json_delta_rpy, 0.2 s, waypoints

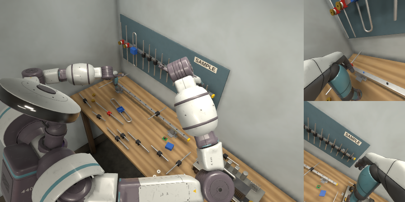R 687 -157 508, 0 0 -100, 100 0 0, 119, tips 21 -14 152, 30 130 154, 6 130 155. L 742 534 124, 14 -4 -99, -58 -81 -5, 42, tips 22 -15 153, 22 -101 154, 8 -54 92. Base. Camera 10 -599 1211, 51 52 -68, 74 -68 4

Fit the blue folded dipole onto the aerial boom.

{"right": {"position": {"x": -0.3, "y": 0.1, "z": 0.9}, "rotation": {"roll": 0.2, "pitch": -0.1, "yaw": -0.1}, "thumb": {"thumb_x": 0.0, "thumb_y": 0.1, "thumb_z": 0.0}}, "left": {"position": {"x": -30.9, "y": -58.8, "z": -10.5}, "rotation": {"roll": 1.2, "pitch": 3.3, "yaw": -26.3}, "grip": 0.36, "thumb": {"thumb_x": 0.0, "thumb_y": 0.3, "thumb_z": -0.1}, "index": {"index_x": 0.0, "index_y": -0.3, "index_z": 0.0}, "middle": {"middle_x": 0.0, "middle_y": -0.4, "middle_z": -0.4}}, "base": {"forward": 0.4, "left": 0.2, "turn_left": 0.0}}
